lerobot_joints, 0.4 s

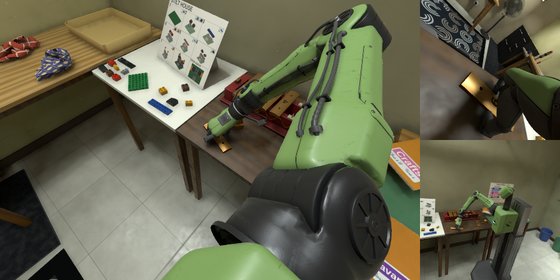R joints -53 106 97 25 37, 403 -403 -4, 28 -8 -96, 28 96 0, 23, tips 16 21 106, 17 73 106, 6 44 73, -10 40 65. Torso joints 579. Base. Head -46 53. Camera 101 -53 586, 42 -43 -80, -72 -70 0
{"j1.pos": -53.1, "j2.pos": 106.3, "j3.pos": 96.9, "j4.pos": 25.3, "j5.pos": 37.2, "grip.pos": 24, "thumb_x.pos": 15.9, "thumb_y.pos": 20.6, "thumb_z.pos": 106.1, "index_x.pos": 16.7, "index_y.pos": 73.3, "index_z.pos": 105.8, "middle_x.pos": 6.1, "middle_y.pos": 43.9, "middle_z.pos": 73.5, "ring_x.pos": -10.4, "ring_y.pos": 40.0, "ring_z.pos": 65.3, "t1.pos": 579.0, "forward.pos": 0.0, "left.pos": 0.0, "turn_left.pos": 0.0, "pan.pos": -45.9, "tilt.pos": 52.7}

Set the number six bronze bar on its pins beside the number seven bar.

{"j1.pos": -53.3, "j2.pos": 107.4, "j3.pos": 96.9, "j4.pos": 24.8, "j5.pos": 38.3, "grip.pos": 34, "thumb_x.pos": 15.9, "thumb_y.pos": 14.6, "thumb_z.pos": 107.1, "index_x.pos": 14.9, "index_y.pos": 79.8, "index_z.pos": 109.1, "middle_x.pos": 6.1, "middle_y.pos": 43.5, "middle_z.pos": 73.9, "ring_x.pos": -9.8, "ring_y.pos": 40.2, "ring_z.pos": 65.7, "t1.pos": 571.4, "forward.pos": -0.2, "left.pos": 0.0, "turn_left.pos": -0.1, "pan.pos": -45.9, "tilt.pos": 52.7}
